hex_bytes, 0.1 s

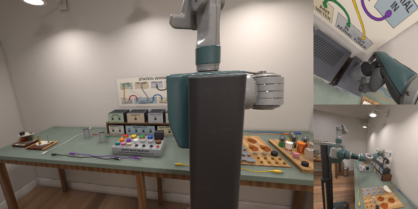R 294 265 1180, 2 100 0, 20 -1 98, 29, tips 16 17 107, 16 77 107, 6 45 63, -10 43 56, -22 42 51. Base. Camera 529, -1 21 98, 100 6 0

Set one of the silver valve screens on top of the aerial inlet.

800800800800800800AEA800800800800800800800800800800800800800800800800800800
